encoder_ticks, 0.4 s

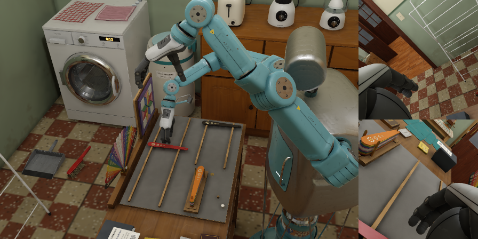R joints 80 63 -93 81 122 -48 -65, 507 -333 77, 0 3 -100, 43 90 3, 28, tips 15 25 124, 24 68 125, 6 68 126. L joints 142 -14 -48 11 52 -105 22, 534 50 636, 1 0 -100, -100 0 -1, 96, tips 15 12 123, 21 -106 124, 4 -106 125. Torso joints 313. Base. Camera 574 945 1225, -7 -77 -63, -99 12 -4
2959,2767,988,2968,3441,1496,1309,28,15,25,124,24,68,125,6,68,126,3667,1893,1498,2172,2639,858,2301,96,15,12,123,21,-106,124,4,-106,125,313,0,0,2048

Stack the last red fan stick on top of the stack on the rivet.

2898,2707,1017,2850,3490,1440,1153,28,15,25,124,24,68,125,6,68,126,3666,1895,1498,2173,2639,857,2302,96,15,12,123,21,-106,124,4,-106,125,313,0,0,2048
